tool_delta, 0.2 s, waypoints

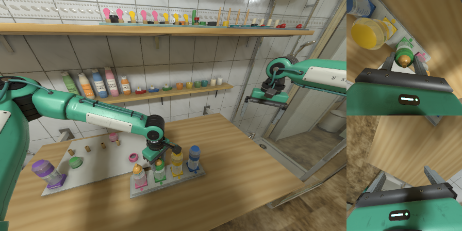R 377 291 427, 0 100 0, -87 0 49, 110. L -67 467 315, 0 100 0, -62 0 -79, 52. Base. Camera 1459, 0 55 83, 100 0 0

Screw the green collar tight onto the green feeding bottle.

R500500500 L500500502500500594490 B501500500
